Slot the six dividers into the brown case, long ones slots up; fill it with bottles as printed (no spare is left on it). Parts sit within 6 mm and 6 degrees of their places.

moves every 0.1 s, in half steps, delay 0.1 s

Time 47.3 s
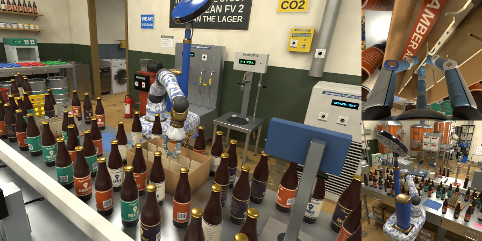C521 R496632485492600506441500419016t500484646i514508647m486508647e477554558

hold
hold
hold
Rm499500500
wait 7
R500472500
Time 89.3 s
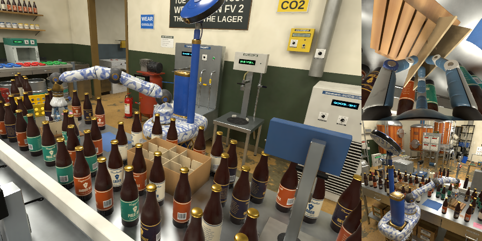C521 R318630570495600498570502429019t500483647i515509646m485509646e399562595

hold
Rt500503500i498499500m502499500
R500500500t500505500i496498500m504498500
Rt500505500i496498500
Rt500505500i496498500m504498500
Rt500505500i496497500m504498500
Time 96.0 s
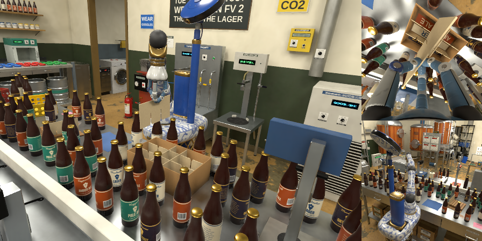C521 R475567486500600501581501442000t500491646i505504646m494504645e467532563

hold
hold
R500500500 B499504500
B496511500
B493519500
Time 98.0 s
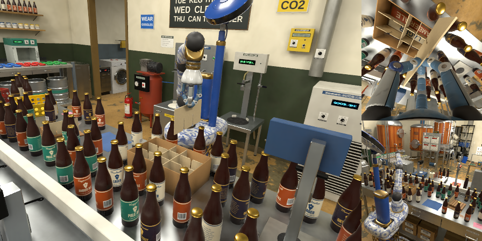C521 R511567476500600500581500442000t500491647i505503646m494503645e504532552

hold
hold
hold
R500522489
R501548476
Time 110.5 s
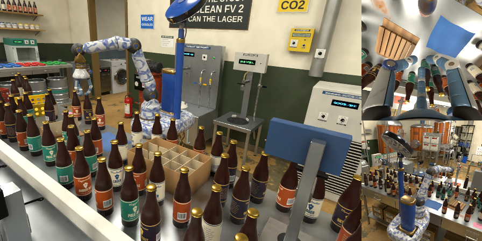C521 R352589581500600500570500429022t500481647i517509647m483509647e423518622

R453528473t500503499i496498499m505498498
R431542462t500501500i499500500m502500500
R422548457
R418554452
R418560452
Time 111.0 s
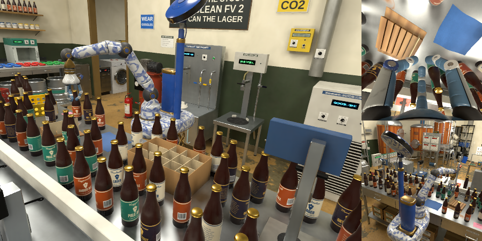C521 R338598573501600500570500429018t500483647i515509646m485509647e410524615

R426568458
R439572468
R463566480
R483554492
R496528499
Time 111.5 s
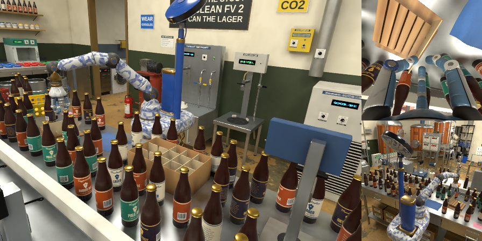C521 R323615565501600501570500429019t500483647i515509646m485509647e393540606

R499510499
hold
hold
R503518500
R506536500
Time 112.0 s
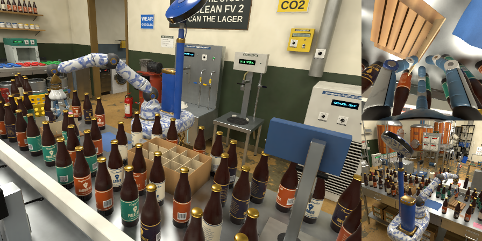C521 R322618565500600500570500429019t500483647i515509646m485509647e392541605

R506544500
R503540500
R501536499
R500530500
R500520500
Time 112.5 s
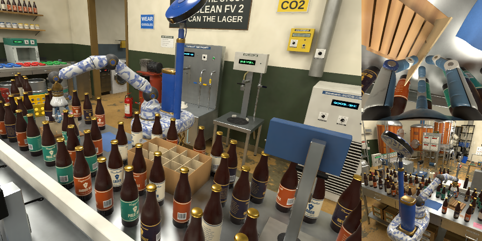C521 R323628565500600500570500429019t500483647i515509646m485509647e391542605

hold
R500500500
hold
Rt500503500i498499500m503498499
Rt500505500i496498500m505497499
Rt500505500m505497500
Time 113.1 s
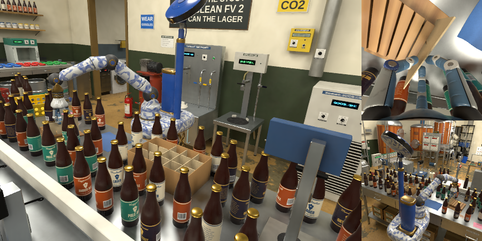C521 R323630565500600500570500429016t500484647i514508646m487508647e391543605

Rt500505500i496497500m504497500
Rt500505500i496497500m504497500
Rt500505500i496497500m505497500
Rt500500499i495497500m500499500
Ri495497499
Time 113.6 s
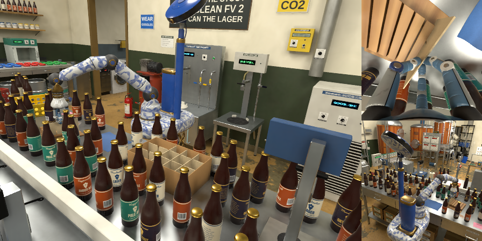C521 R323630565500600500570500429005t500490648i510506647m492506648e391543605

Rt500502499m502498499
Rt500511495i490494493m513492493
Rt500519490i481489485m522487485
Rt500524486i475485479m526484479
Ri476485480
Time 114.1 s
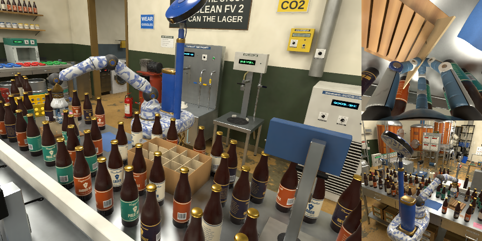C521 R323630565500600500570500429000t500491646i506504646m494504646e391543605

Rt500522487
Rt500521487
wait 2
R503478500
R503452500
R507428499
R511414497
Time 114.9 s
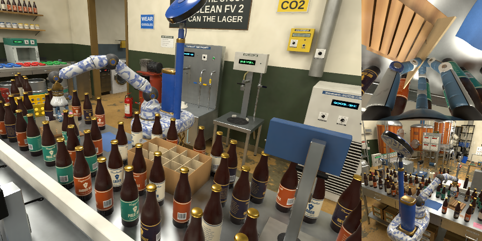C521 R324625565500600500570500429000t500492646i505505646m495505646e392542605

R517400494
R524392493
R534392489
R544392484
R554400480
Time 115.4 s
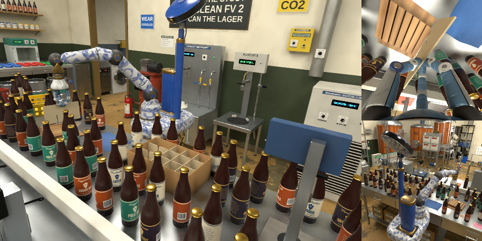C521 R329600563499600500570500429000t500492646i505505646m495505646e398535607

R564406476
R572414470
R578422467501498499500
R585432463501496499500
R590440460
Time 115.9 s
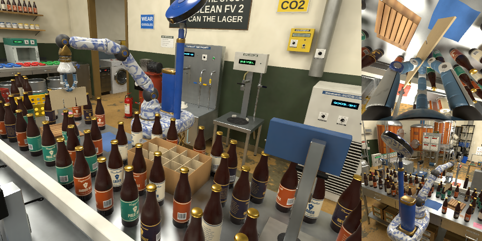C521 R345576556499600500570500429000t500492646i505505646m495505646e409528606

R595450456500496497500
R597458453501496496500
R599464451503496497500
R599472451501496499500i478485481
R600478450501496499500
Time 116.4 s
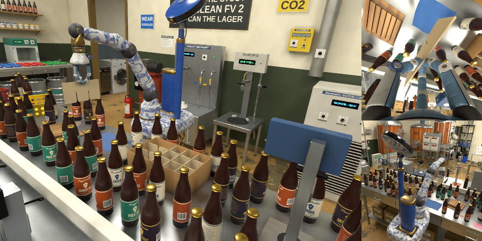C521 R373562543500600501573501432000t500492646i505505646m495505646e421523604

R603486450500496497500
R603490447500496497500
R603494447501496499500
R602500446501496499500
R602506446500496497500
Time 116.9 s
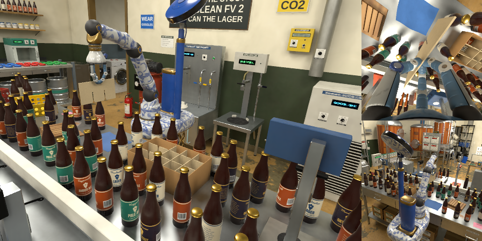C521 R397559531501600502575501434000t500492646i505505646m495505646e428523600

R602512446499496499500
R600516447499496499500
R599524449501496499500
R599532449501496499500
R597540450500496497500
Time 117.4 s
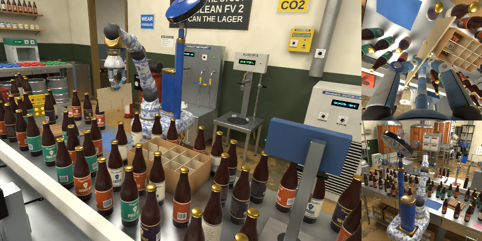C521 R424563517501600503577501437000t500492646i505505646m495505646e435525592

R593546454499496499500
R589554456499496499500
R586560456500496497500
R585566457500496497500
R579570460499496499500
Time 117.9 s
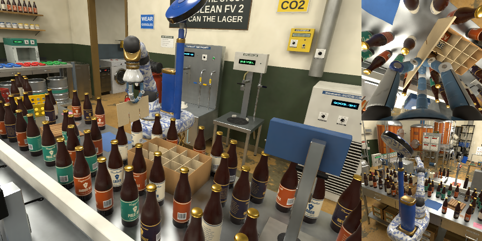C521 R450578503502600504580501440000t500492646i505505646m495505646e444533579

R576574463
R569572464499498499500
R554560471
R538544481
R520522491
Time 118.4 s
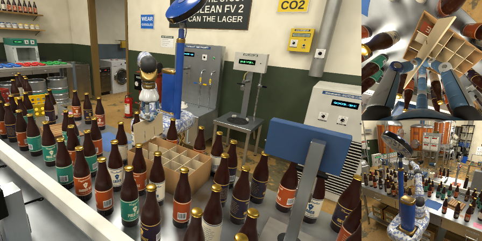C521 R467594495503600504581501441000t500492646i505505646m495505646e449540572

Rt501522486i478485482m524483479
hold
hold
hold
hold
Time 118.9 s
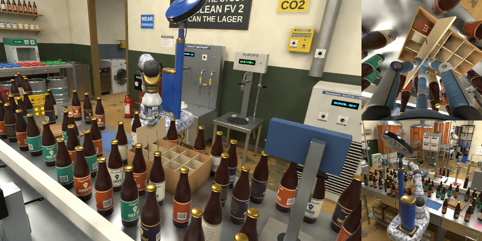C521 R470597494503600504581500441000t500492646i505505646m495504646e450541571

R497500500
hold
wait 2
R507506499501498501500
R513512496
R513516496501498504500
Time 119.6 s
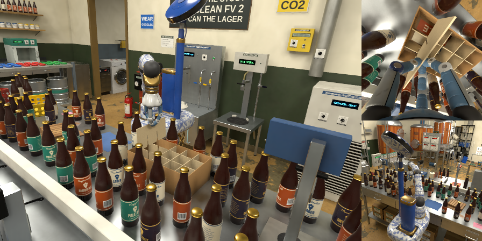C521 R470598494502600504581501442000t500492646i505505646m495504646e451541571

R508516497500498503500
R503514497
R499512496
R496510496
R497510497
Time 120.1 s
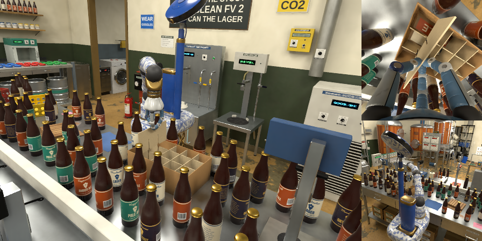C521 R471602492501600505582502443000t500492646i505505646m495504646e452543569

R499514499
R501516501499500501500
R503520503497500503500
R504522507497500503500
R503528506496500501500
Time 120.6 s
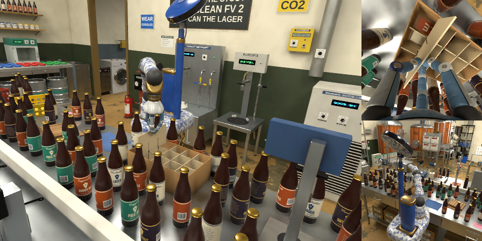C521 R472607493499600503582502443000t500492646i505505646m495504646e452542570

R503532506496500501500t501522486i479484483
R501534504496500501500
R503536503497500503500
R501534501
R500532500
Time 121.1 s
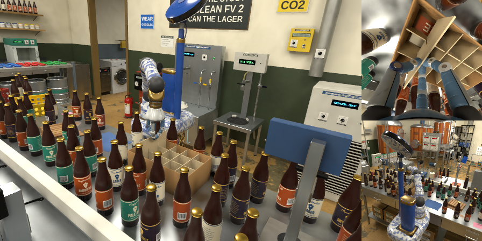C521 R472615493498600501582502443000t500491646i506504646m495504646e452541571

R499532501
R500534500
R500540500
R500544500
R499538501
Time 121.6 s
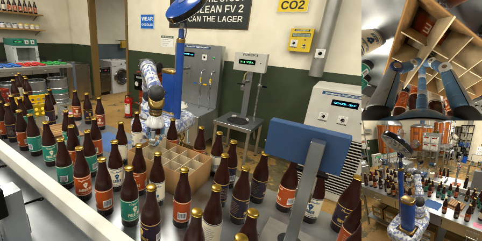C521 R472625493498600501582502443000t500491646i506504646m495504646e452543570

R500526500
R500518500
R500514500
R500508500
hold
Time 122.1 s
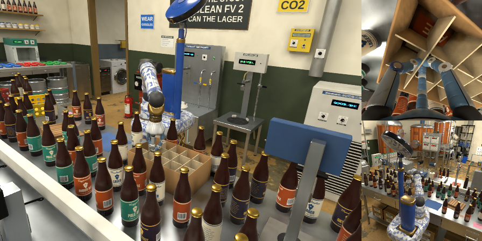C521 R472631494498600501582502443000t500491646i506504646m495504646e452544568

hold
Rt501514492i487490491m515489489
Rt500502499i498498499m503498499
Rt500499500i501500500m499500500
Rt500499500i501501500m499501500
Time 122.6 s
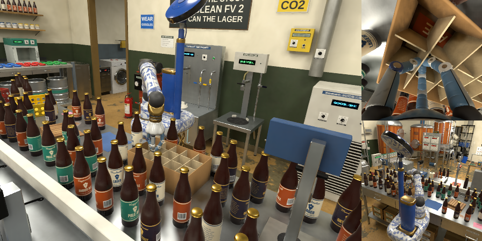C521 R472631494498600501582502443001t500490647i506505647m494505647e452544568

Rt500499499i501501499m499501499
Rt500498499i502501499m498501499
Rt500493500i507503500m493503500
Rt500491500i508503500m492503500
Rt500495500i507503501m493503501
hold
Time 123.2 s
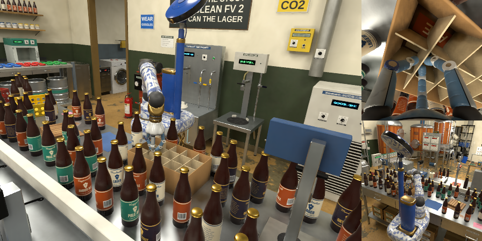C521 R472631493498600501582502443015t500482647i512508646m488508646e452544568

Ri504501501
Ri504501501m497501500
Ri505501501
Rm496501500
Rm496501501
R501490501t500496500i510504501m491503501
R501468501t500490500i516508501m485507501
R503440500499500499500t500485500i517510500m485509500
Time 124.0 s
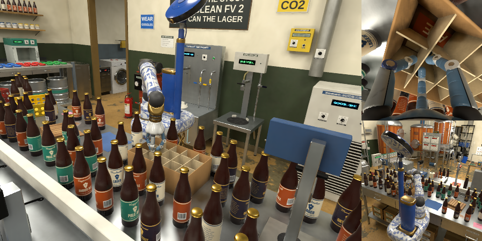C521 R472630494498600501582502443029t500478646i520511647m480511646e452544569

R513420499497504497500t500488500i509506500m491506500
R527416498494510494500i503502500
R547424496489518492500
R561438495484524487500
R574448494482526485500
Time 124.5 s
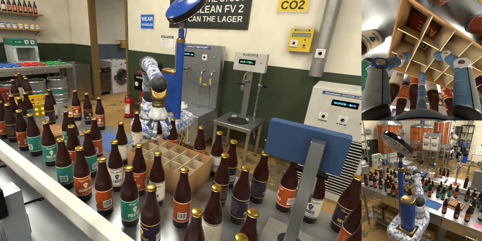C521 R478612493502600496578496437056t500464647i532518647m469518646e453539573

R578454493480526483500
R585458491480528483500
R588458491482528485500
R590458491482526485500
R589462492482526485500
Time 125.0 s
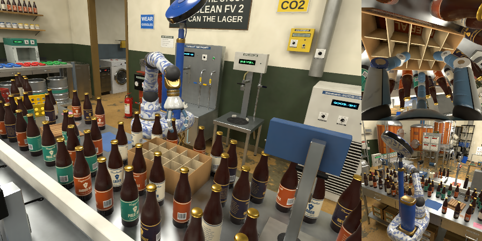C521 R501599490512596476556473422056t500464647i532518647m469518646e461534580

R586464492482526482500
R579466491484522485500
R561474493489512492500
R544484496494506497500
R520492497
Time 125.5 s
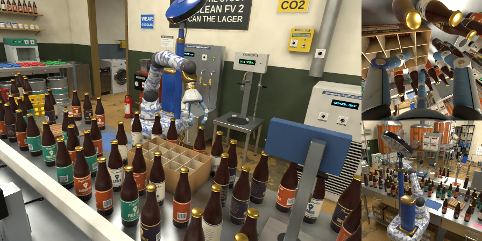C521 R520591488517591462538459417056t500464647i532518647m469518646e468534582

R504496499499500499500
hold
hold
hold
B500502500
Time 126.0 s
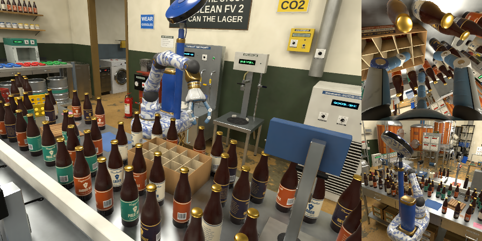C521 R523590487517590461537457418056t500464647i532518647m469518646e470534582

B500505500
B499509500
B499512500
R501500501 B499515500
B499518500
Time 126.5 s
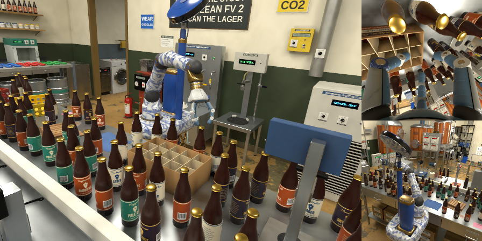C521 R526590485517590461537457418056t500464647i532518647m469518646e473534580

B498521500
B498524500
B498526500
B498528500
B497532500
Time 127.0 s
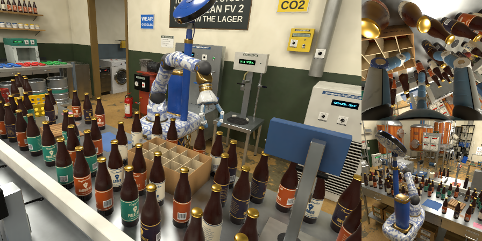C521 R536590479517590461537457418056t500464647i532518647m469518646e482534574

B497534500
B497536500
B497538500
B497541500
B497543500
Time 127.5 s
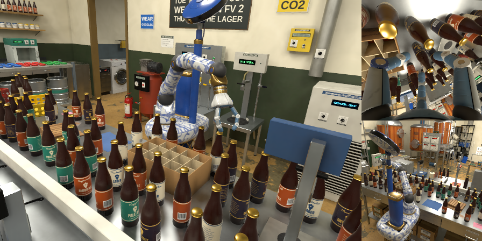C521 R552590469517590461537457418056t500464647i532518647m469518646e498534565

B496544500
B496545500
B496546500
B497546500
B496547500
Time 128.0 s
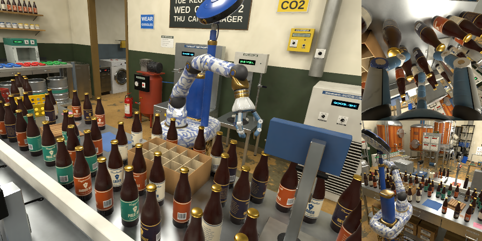C521 R572590457517590461537457418056t500464647i532518647m469518646e517534553

B496548500
B496549500
B496549500
B496548500
B496548500
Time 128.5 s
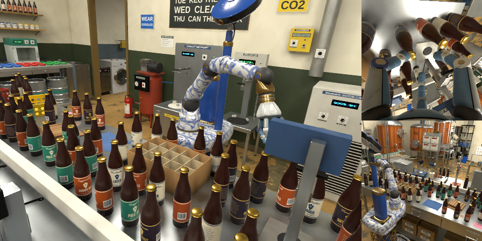C521 R594590444517590461537457418056t500464647i532518647m469518646e539534540

B496547500
B496547500
B497546500
B497544500
B497542500
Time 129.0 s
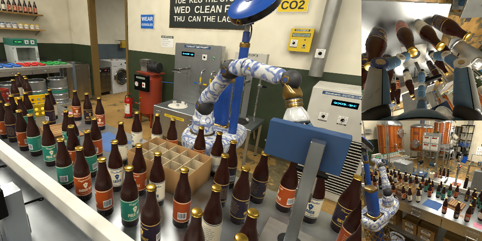C521 R615590431517590461537457418056t500464647i532518647m469518646e560534527

B496541500
B497539500
B497537500
B497536500
B497533500
